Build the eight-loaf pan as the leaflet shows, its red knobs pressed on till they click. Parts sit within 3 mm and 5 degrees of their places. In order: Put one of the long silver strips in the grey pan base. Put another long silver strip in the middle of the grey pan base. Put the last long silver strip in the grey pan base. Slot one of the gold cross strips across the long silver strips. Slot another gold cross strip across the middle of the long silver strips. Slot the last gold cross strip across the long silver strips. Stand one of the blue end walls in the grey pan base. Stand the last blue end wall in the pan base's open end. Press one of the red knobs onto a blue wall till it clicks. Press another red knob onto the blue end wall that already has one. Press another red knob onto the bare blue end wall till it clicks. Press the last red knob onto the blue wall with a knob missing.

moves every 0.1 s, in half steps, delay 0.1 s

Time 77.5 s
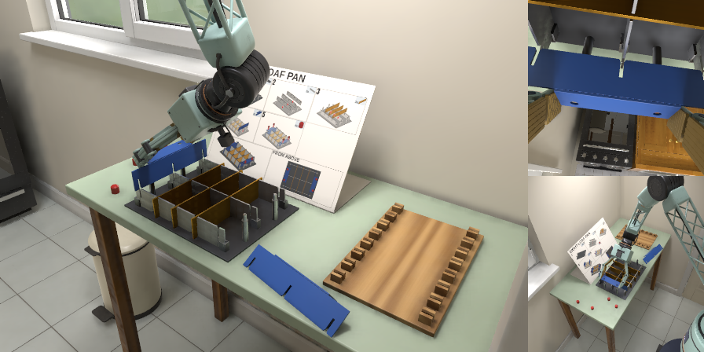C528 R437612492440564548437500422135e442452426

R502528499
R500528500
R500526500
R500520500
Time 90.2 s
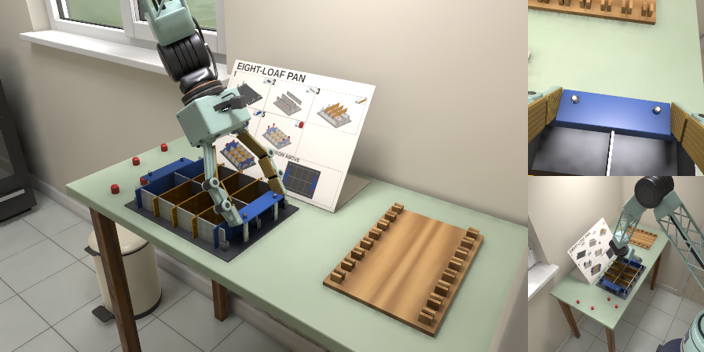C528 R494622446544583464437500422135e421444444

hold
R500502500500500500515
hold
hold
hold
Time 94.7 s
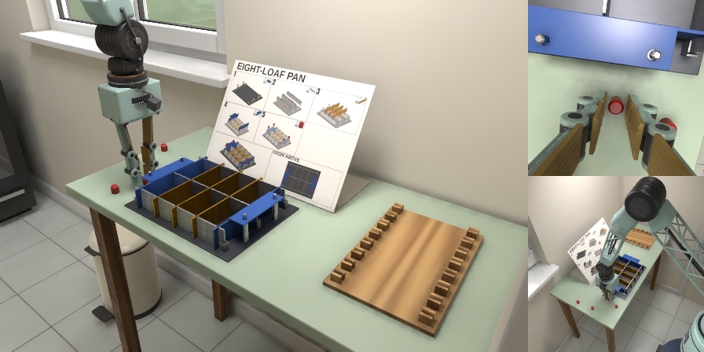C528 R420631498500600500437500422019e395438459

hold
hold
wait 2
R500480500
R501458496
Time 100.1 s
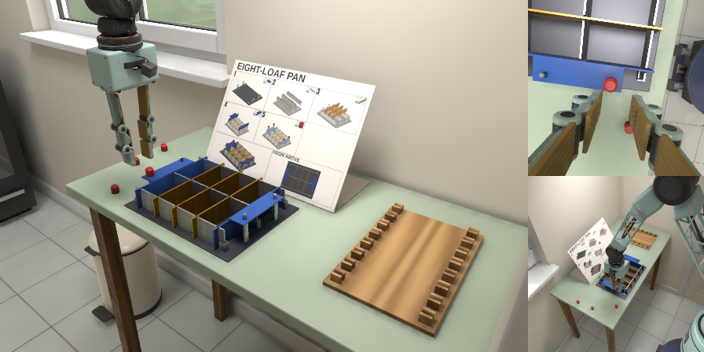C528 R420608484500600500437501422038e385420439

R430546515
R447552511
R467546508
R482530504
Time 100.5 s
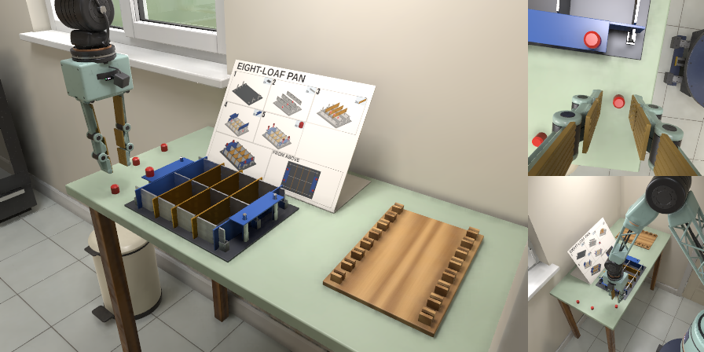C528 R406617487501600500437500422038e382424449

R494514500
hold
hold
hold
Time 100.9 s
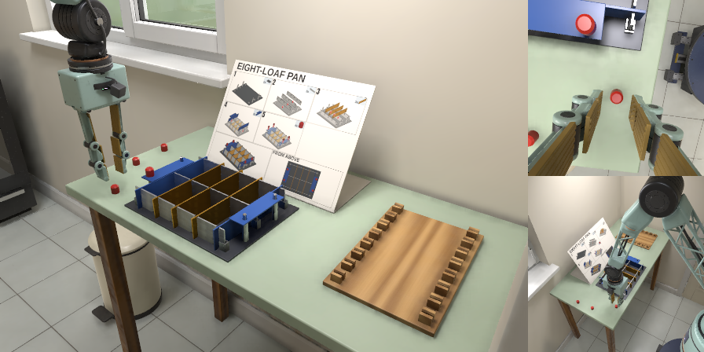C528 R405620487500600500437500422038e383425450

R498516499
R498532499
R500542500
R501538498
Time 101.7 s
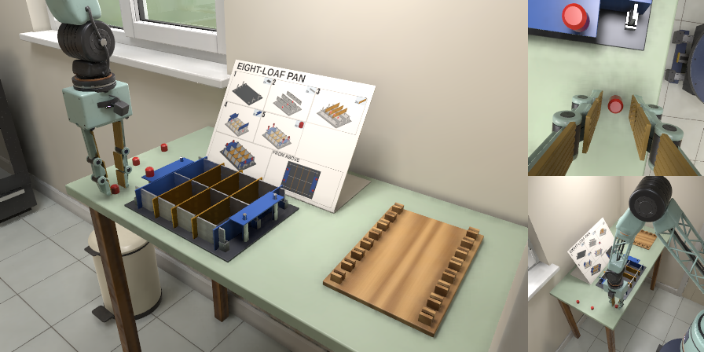C528 R404631487499600500437500422038e388433458

hold
R500500500501500498462
hold
R500500500500500500500
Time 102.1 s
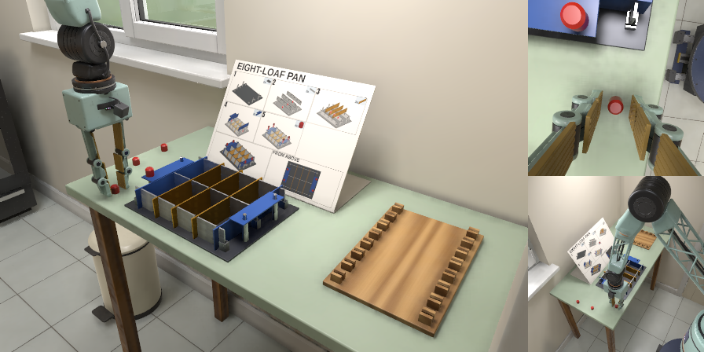C528 R404631487500600500437500422038e387433458

R500500500
hold
hold
hold
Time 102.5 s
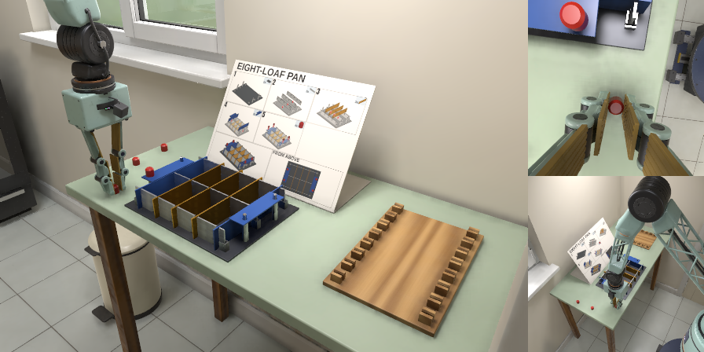C528 R404631487500600500437500422018e387433458

hold
R500480500
R505460503
R523444508
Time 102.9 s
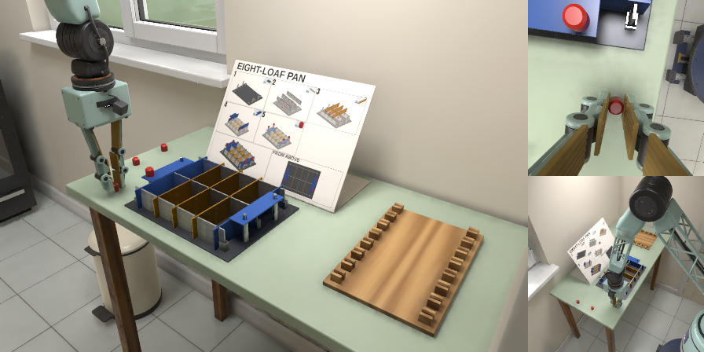C528 R405626487500600501437501422018e386430455

R545442516
R571448523
R589460532
R599466534
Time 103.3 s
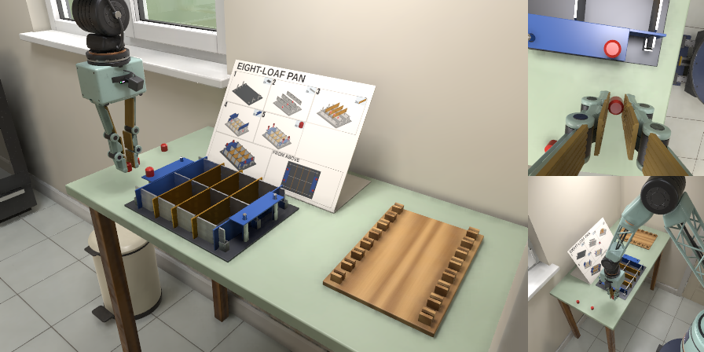C528 R419615492499600500437499422018e389426447

R597466534
R593470533
R587480531
R568498524
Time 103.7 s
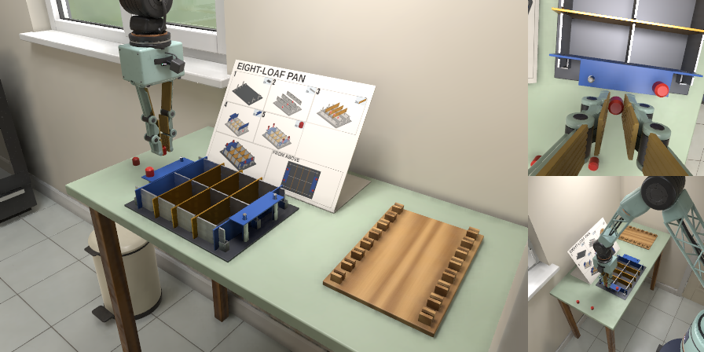C528 R439608499498600500437499422018e397429445

R543514516
R519514507
R506506502
hold
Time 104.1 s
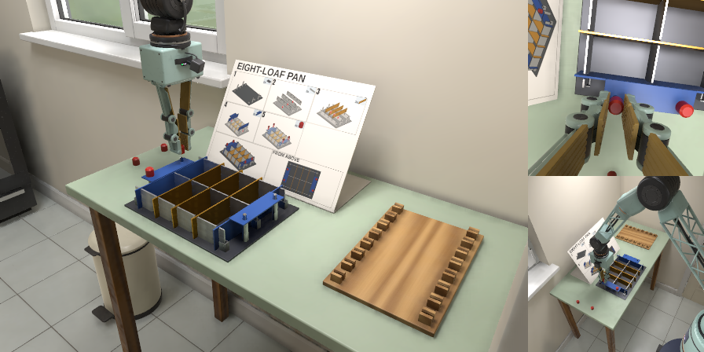C528 R445610501500600500437500422018e400432447

hold
R500508500
R499516502
R499518502
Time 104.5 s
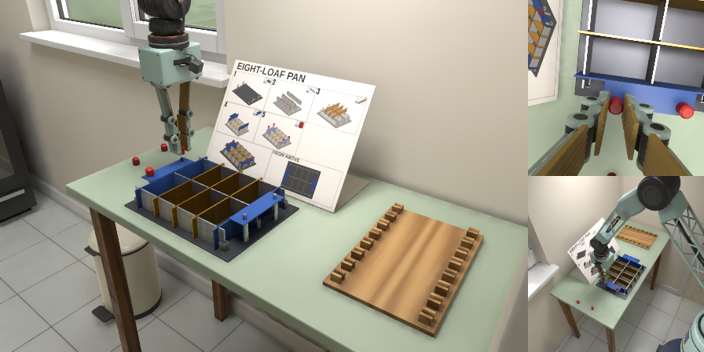C528 R445612501500600500437500422018e401432447

R500514500
R501512498
R500512500
R500514500
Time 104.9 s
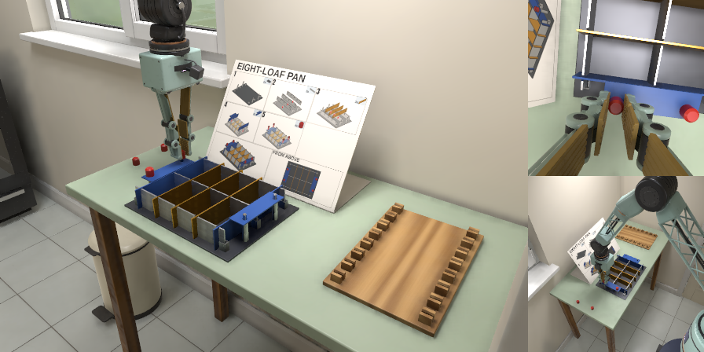C528 R445615502500600500437500422018e402434449

R500512500
R500510500
R500508500
R500510500
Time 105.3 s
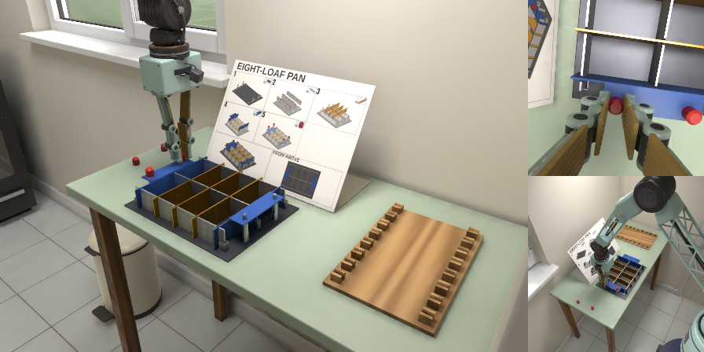C528 R445616502500600500437500422018e402435450

R500512500
R500510500
R500506500
hold
hold
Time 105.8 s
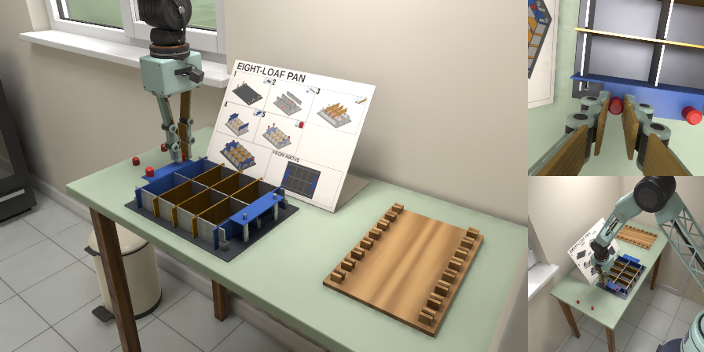C528 R445616502500600500437500422018e402435449

R500502500
R500498500
R500496500
hold
hold
R500500500
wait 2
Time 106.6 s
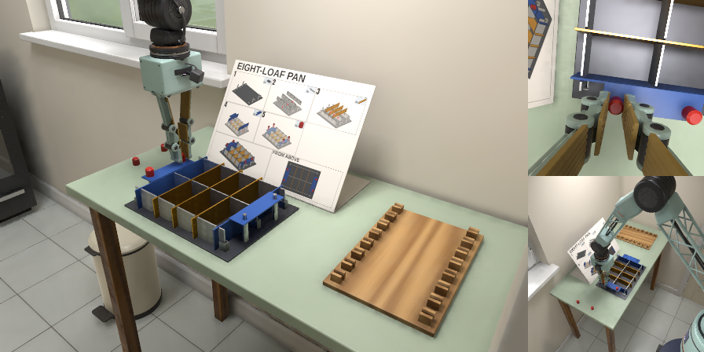C528 R445616502500600500437500422018e402435449

hold
R500500500500500500520
hold
hold
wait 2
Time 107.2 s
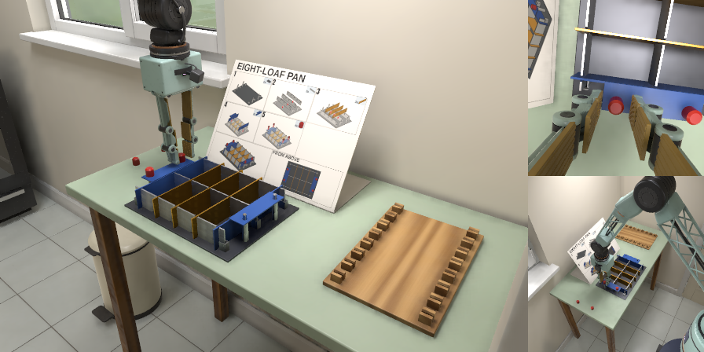C528 R445616502500600500437500422038e402435449

hold
R498490501
R493466504
R480450513
R455456530
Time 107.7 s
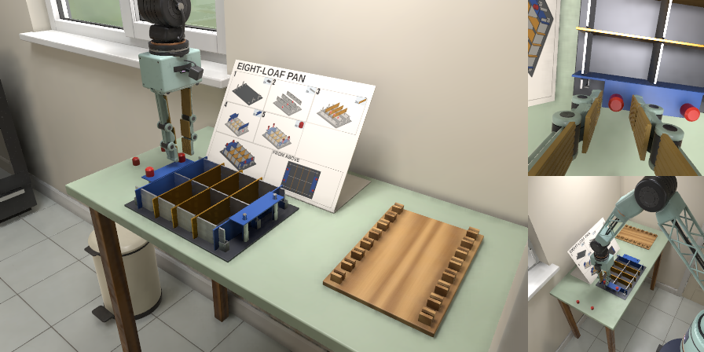C528 R444611502500600500437500422038e398431447

R435474545
R420494553
R413506558
R410514559
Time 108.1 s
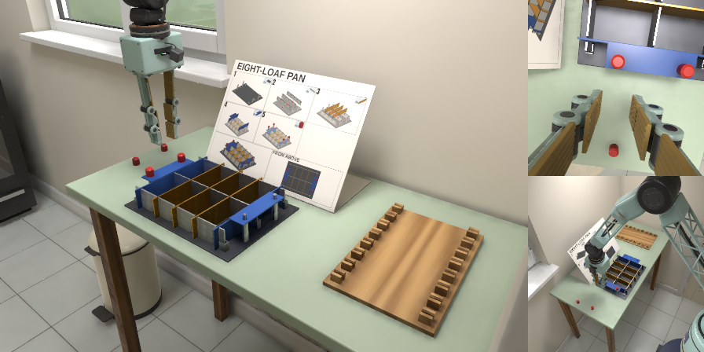C528 R429607512501600500437500422038e387429453

R415524554
R427540549
R442552541
R462548527
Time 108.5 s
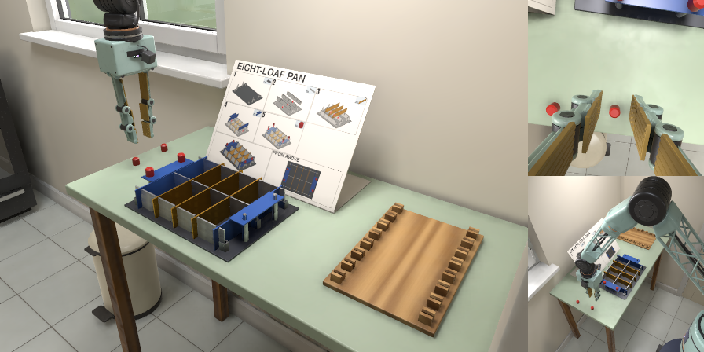C528 R411613524501600499437500422038e379434464

R480536513
R495516505
R498504499
hold
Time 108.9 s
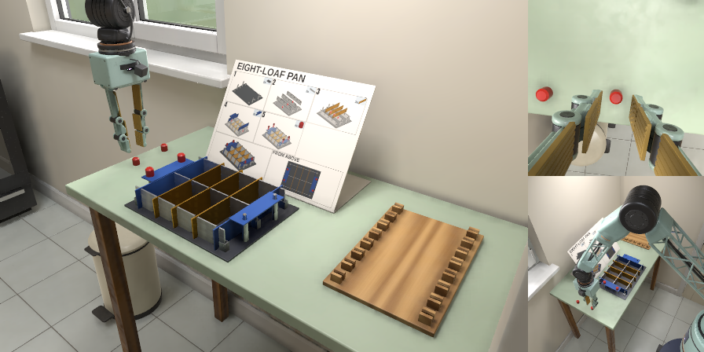C528 R407620527500600500437500422038e379437467

hold
R500518500
R500534500
R500542500
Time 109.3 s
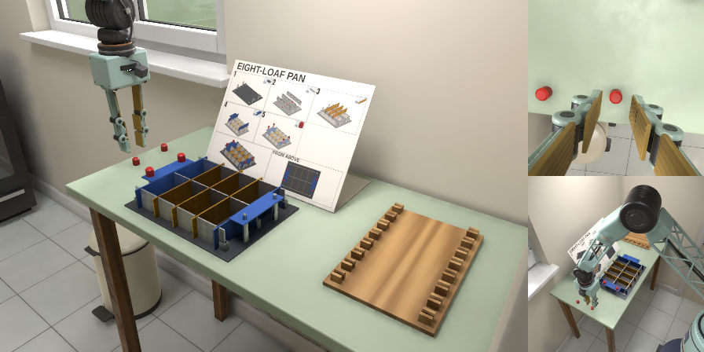C528 R407622526500600500437500422038e380439469

R500536500
R500532500
R500526500
R501512498
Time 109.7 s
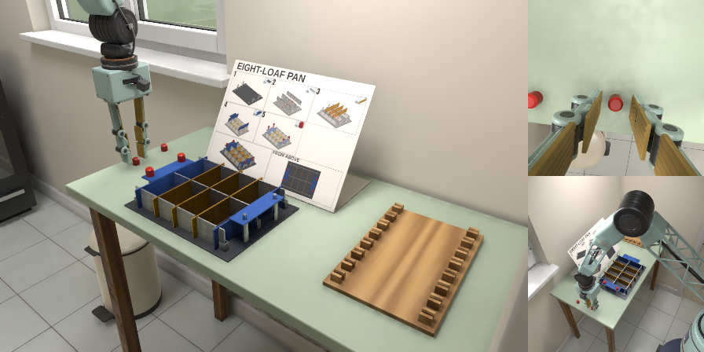C528 R407630526500600500437500422038e382444473

hold
R500500500
R500500500500500500462
hold
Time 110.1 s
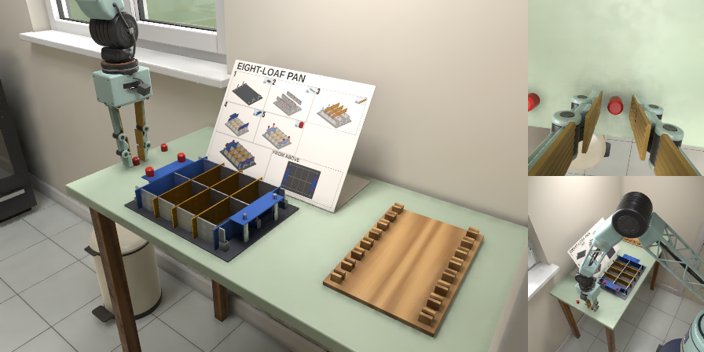C528 R407631526500600500437500422038e382444473

hold
hold
hold
hold
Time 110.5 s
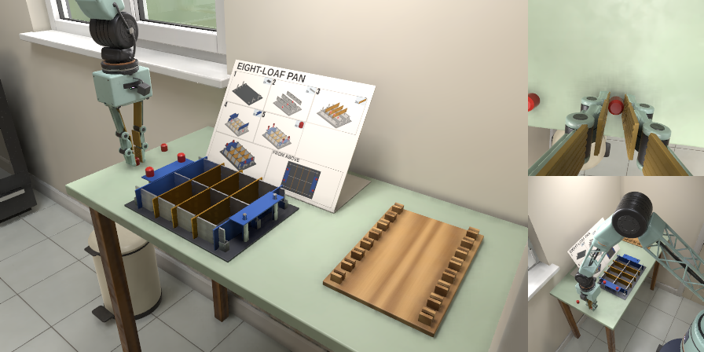C528 R407631526500600500437500422018e382444473

hold
hold
R500482500
R500458500
R498432499
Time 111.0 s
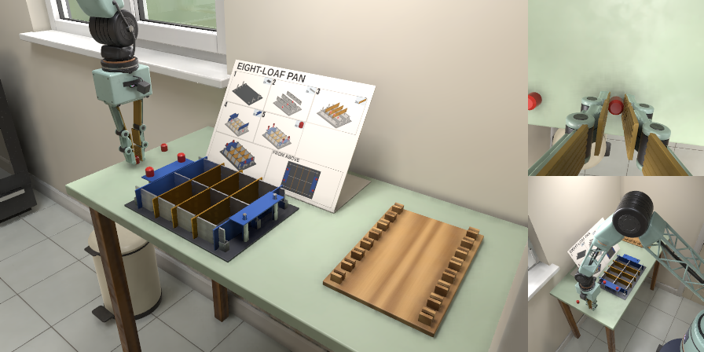C528 R407627526500600500437500422018e381441470

R502420499
R516424488
R533442476
R556468461
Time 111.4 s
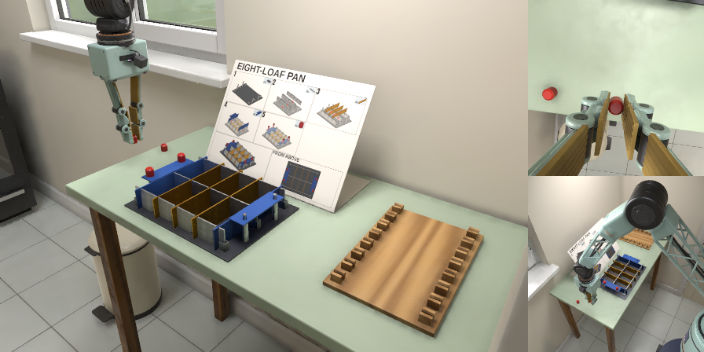C528 R411611524500600501437501422018e379431460

R572488446
R582498441
R582500439
R582498439
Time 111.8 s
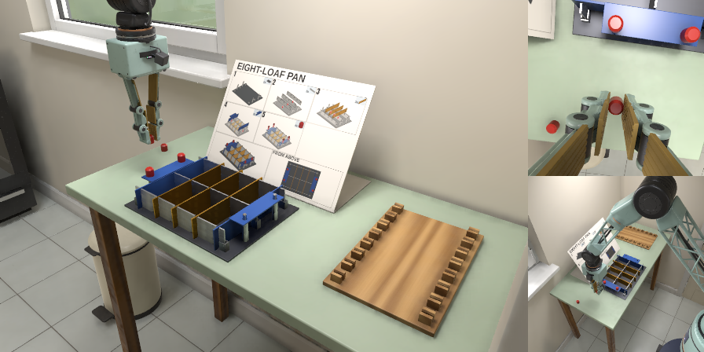C528 R430609509499600501437500422018e390430452

R582498439
R582498439
R584498439
R584498439
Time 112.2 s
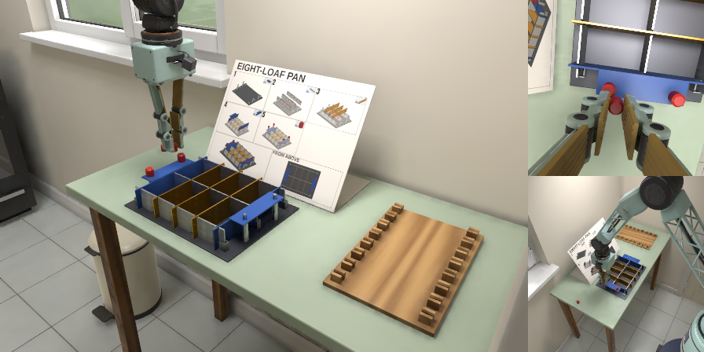C528 R446609498499600501437500422018e400429443

R582498439
R582498439
R582498439
R582500439
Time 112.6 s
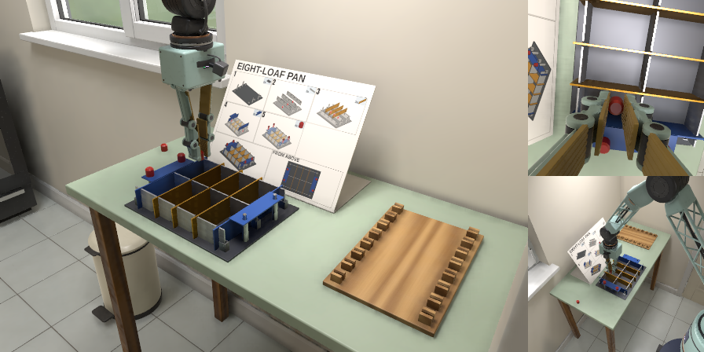C528 R464608484499600501437500422018e411430435

R582500439
R582498439
R582498439
R584498439
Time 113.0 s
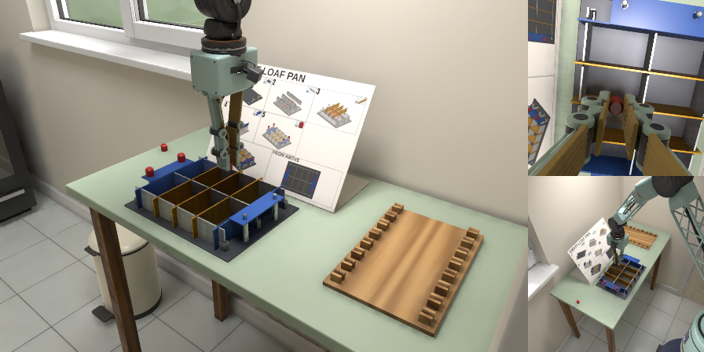C528 R482608470498600501437500422018e421433426

R584498439
R579502442
R572508446
R554516460
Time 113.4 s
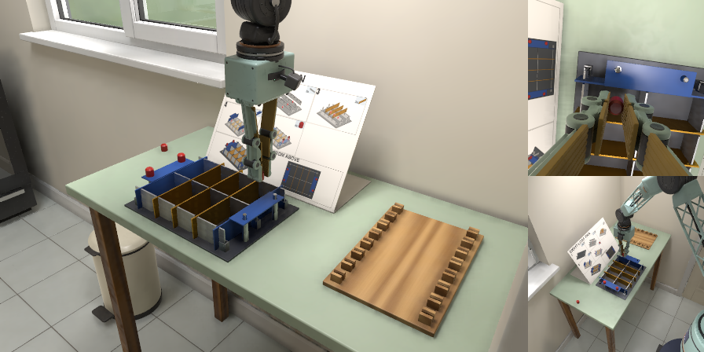C528 R499608457498600501437500422018e431437418

R533520478
R515516491
R502506499
hold
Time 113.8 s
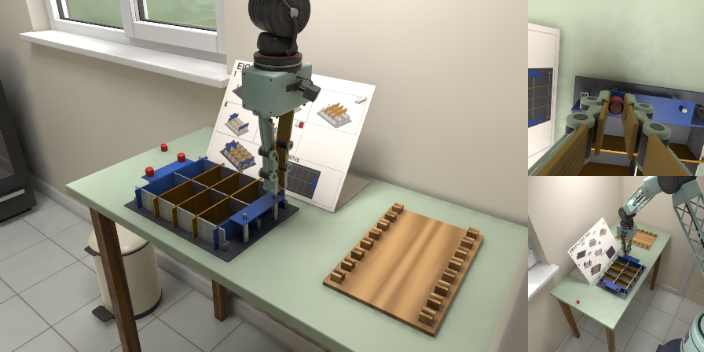C528 R504611454499600500437500422018e434439417

hold
R499504502
R501510502
R501514502
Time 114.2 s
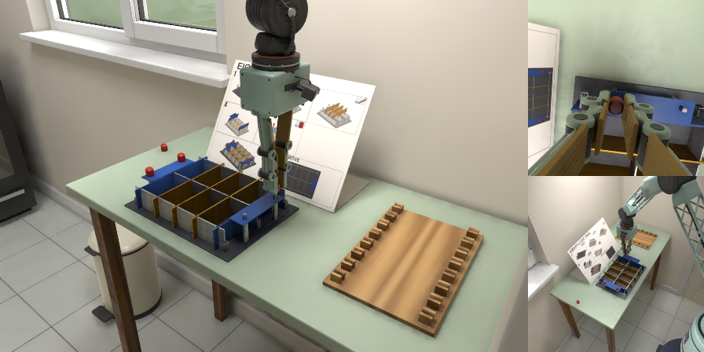C528 R504612454500600500437500422018e434439418

R499512502
R499510502
R500512500
R500514500
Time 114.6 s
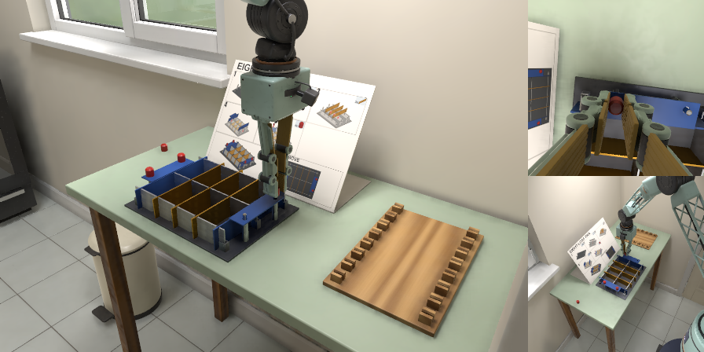C528 R504614455500600500437500422018e435441418

R500518500
R500510500
R500508500
R500510500
R500512500
